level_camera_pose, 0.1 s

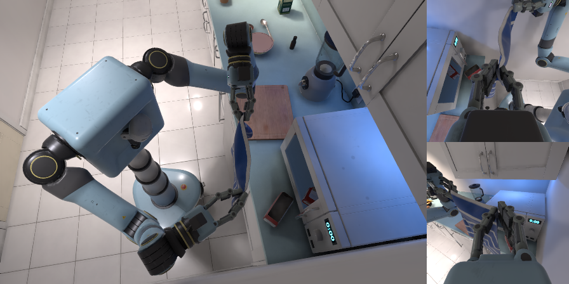R 57 610 164, 81 7 58, 58 6 -82, 2. L 75 621 389, 6 54 -84, -99 -10 -14, 2. Camera 1147, -1 89 45, 100 2 0
R514652291581507558558506418002 L519655347506554416401490486002

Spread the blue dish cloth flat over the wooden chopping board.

R515666292580508559557520420001 L518669349502562422402487488000
